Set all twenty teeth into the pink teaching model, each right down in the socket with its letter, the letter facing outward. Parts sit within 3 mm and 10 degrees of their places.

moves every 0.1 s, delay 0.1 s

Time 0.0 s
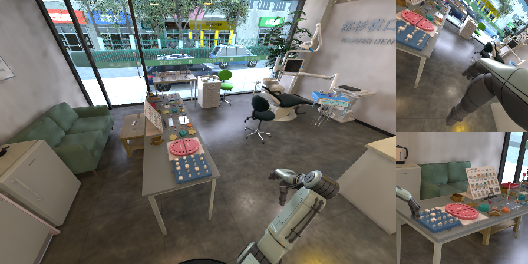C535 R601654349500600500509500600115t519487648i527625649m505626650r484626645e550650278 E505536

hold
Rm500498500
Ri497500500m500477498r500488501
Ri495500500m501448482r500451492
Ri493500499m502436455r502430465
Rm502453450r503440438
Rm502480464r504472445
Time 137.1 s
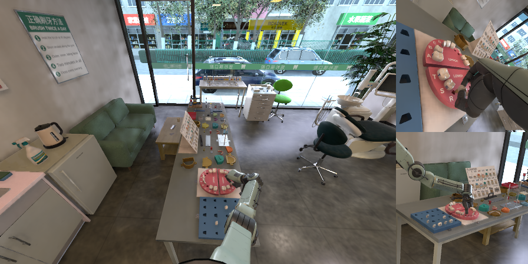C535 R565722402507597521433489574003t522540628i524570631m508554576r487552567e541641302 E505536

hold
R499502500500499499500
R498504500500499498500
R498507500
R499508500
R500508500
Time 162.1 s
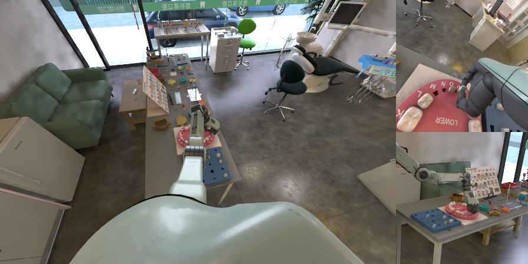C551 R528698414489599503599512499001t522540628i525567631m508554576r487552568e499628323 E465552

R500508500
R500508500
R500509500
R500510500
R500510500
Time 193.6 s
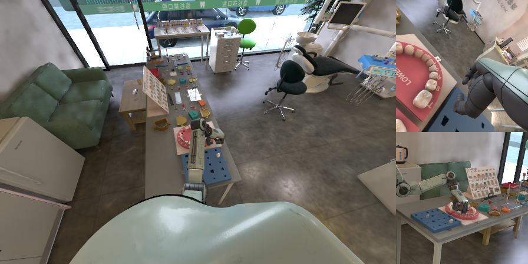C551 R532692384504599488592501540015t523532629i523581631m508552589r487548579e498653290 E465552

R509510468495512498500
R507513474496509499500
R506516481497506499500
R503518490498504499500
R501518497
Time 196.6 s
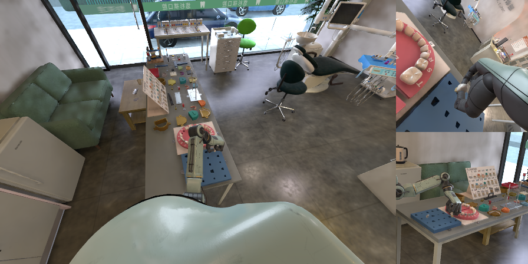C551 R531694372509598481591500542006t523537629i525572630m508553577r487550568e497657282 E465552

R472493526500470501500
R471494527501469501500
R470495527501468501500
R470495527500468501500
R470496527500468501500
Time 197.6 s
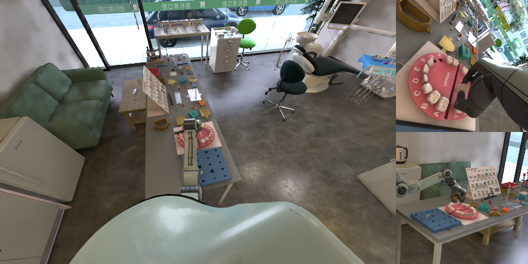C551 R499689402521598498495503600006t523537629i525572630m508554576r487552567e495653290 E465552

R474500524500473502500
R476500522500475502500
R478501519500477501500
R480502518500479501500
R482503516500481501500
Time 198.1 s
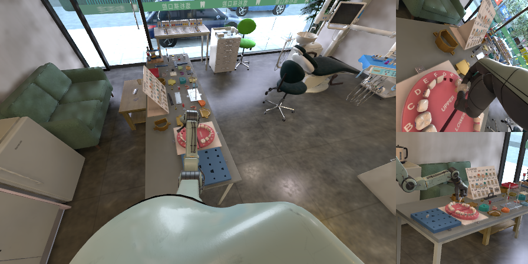C551 R484689415519598507446504584006t523537629i525572630m508554576r487552567e495646303 E465552

R484503514500484501500
R488507510500488501500
R494513506500493501500
R498516502500497501500
R499514500
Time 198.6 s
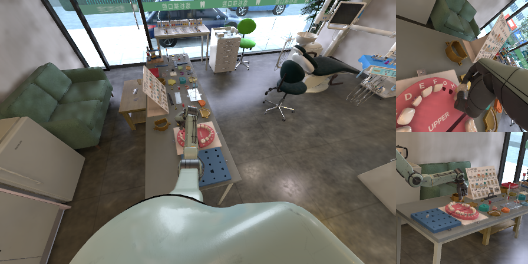C551 R477692422516598512426504567006t523537629i525572630m508554576r487552567e494638313 E465552

R500510499
hold
hold
hold
R500501500
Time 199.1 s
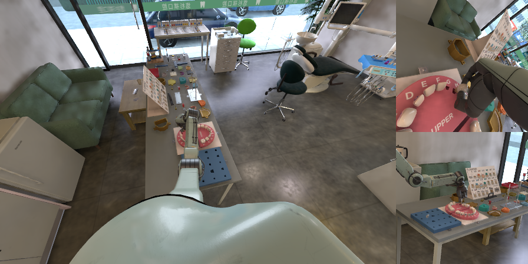C551 R477697422515598512425504566006t523537629i525572630m508554576r487552567e495638313 E465552

R500503500
R500506500
R500508500
R500508500
R500508500
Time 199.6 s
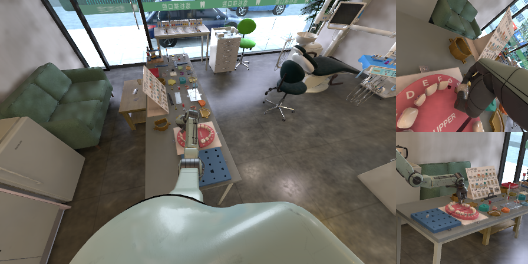C551 R477700422515598512425504566006t523537629i525572630m508554576r487552567e495638313 E465552

R500508500
R500509499
R500509500
R500509500
hold
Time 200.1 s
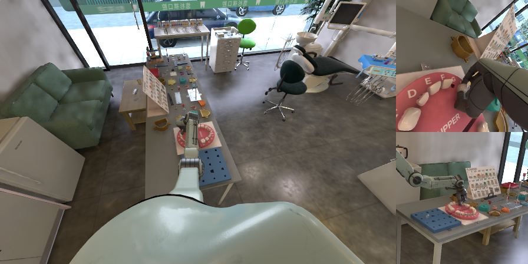C551 R477704422515598512425503566006t523537628i525572630m508554576r487552567e495638314 E465552

hold
hold
R500504499t501506498i500496499
R500502499t500501500i500500501
R500501500t500499500i500501500
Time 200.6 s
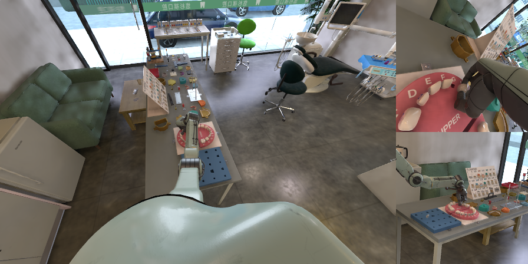C551 R477704422515598512425503566006t523537628i525572630m508554576r487552567e495638314 E465552

R500500500
R500494500t500498500i500501500
R500487499i500501500
R501480496500503500500t500495500i499505500m500500501r500500501
R504479491500507500500t500496500i499507500m500499506r500498505
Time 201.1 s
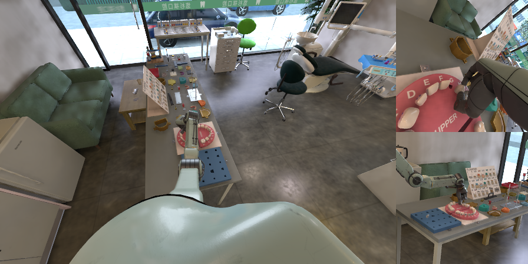C551 R477701422515598512425504566009t523535629i524573630m508554576r487552567e495638312 E465552

R507484483500513501500t500498500m500500507r500499506
R510490474499519501500m500500507r500499506
R513494468498524502500m500500507r500499506
R515496465499527502500m500499506r500498505
R516497461499529502500r500498505
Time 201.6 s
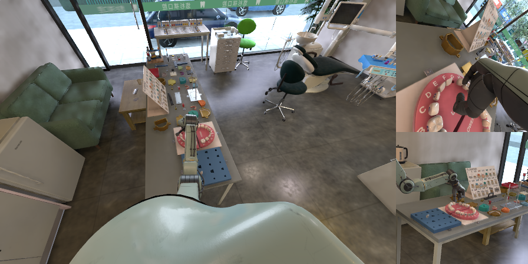C551 R482693408515599506452502588015t522532629i523580630m508553587r487550576e494649299 E465552

R516497459499530502500
R516499459499531502500
R516500459499532502500
R516500458500532502500
R516501458500531502500
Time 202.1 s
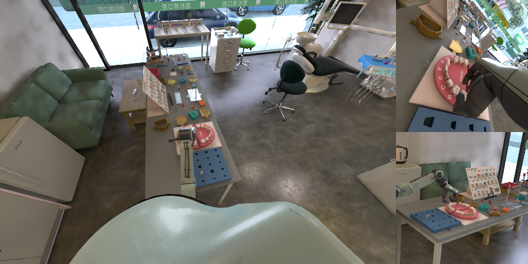C551 R491692385511599498509501600015t522532629i523580630m508552589r487548580e493659276 E465552

R516502458500531502500
R516502459500531502500
R516502459501531501500
R515503460501531501500
R514504461501529501500
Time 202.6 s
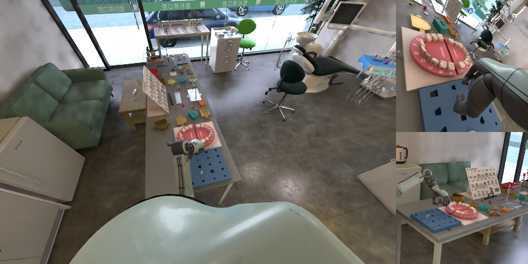C551 R499692362504600497563500578015t522532629i523580630m508552589r487548580e493663259 E465552

R513505463500527501500
R512506467500525500500
R511506470501523500500
R510506472501521500500
R509508475500519500500
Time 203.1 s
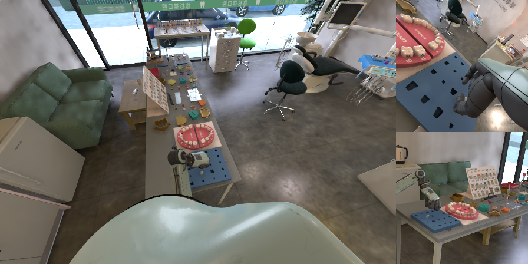C551 R505695345500600499590500543015t522532629i523580630m508552589r487548580e495664248 E465552

R507511479500516500500
R506514483500513500500
R504517490500508500500
R501518497
R500515500
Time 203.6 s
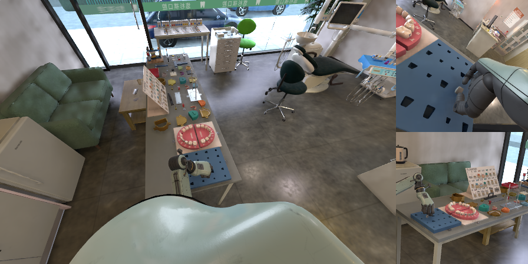C551 R509702335500600501599500516015t522532629i523580630m508552589r487548580e496664243 E465552

R500512500
hold
R500502500
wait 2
Rt500502500i500499500
Rt500505500i500496500
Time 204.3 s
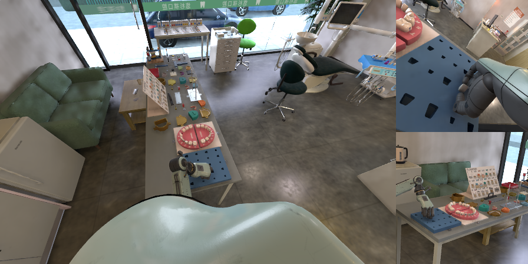C551 R509706335500600500599500517015t522532629i523580630m508552589r487548580e496664242 E465552

hold
Ri500496501
Rt500502500i501496501
Ri501496500
R499500500t500502500i501495500
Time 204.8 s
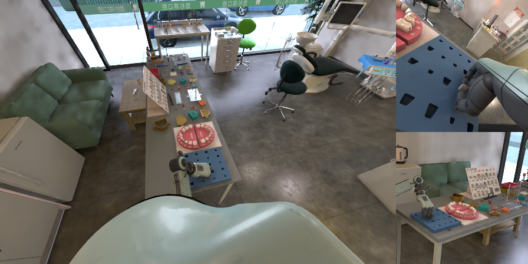C551 R509706335500600500599500517007t523537629i524574631m508552589r487548580e496664242 E465552

Rt500502500i500495500
R500500500t500503500i500495500
Ri499500500
Rt500504500i500501500
Rt500500499i500498499
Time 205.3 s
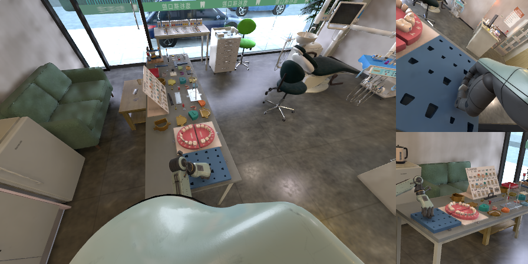C551 R509706335500600500599500517002t523540629i524570631m508552589r487548580e496664242 E465552

Rt500501498i501495498m500500499r500500498
Rt500503498i501493497m500500496r500500496
R500499500i501495498
R500496500m500500496r500500496
R499491500t501505498i501495498m500500496r500500497
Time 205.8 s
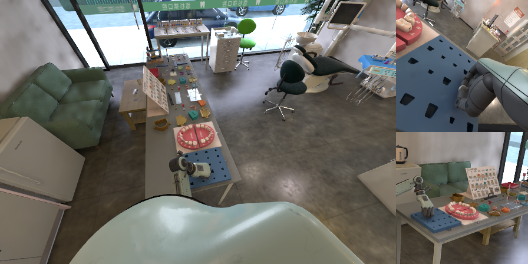C551 R509706335500600500599500517001t522540628i525568630m508552586r487548576e496664242 E465552

R499484501500499500500m500500496r500500497
R499479503500497500500m500500496r500501497
R497481510500491500500
R493485518500484501500m500500496r500501497
R490488523500479501500
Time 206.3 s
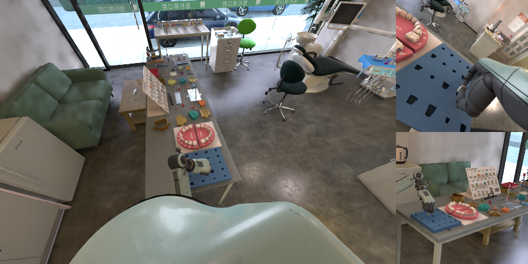C551 R508698337500600500597500523001t523540628i525568630m508552580r487549572e495664244 E465552

R489490527500475501500m500501497r500501497
R488493531500472501500
R486493534500470501500
R485494535500469502500m500501499r500502499
R485495535499468502500
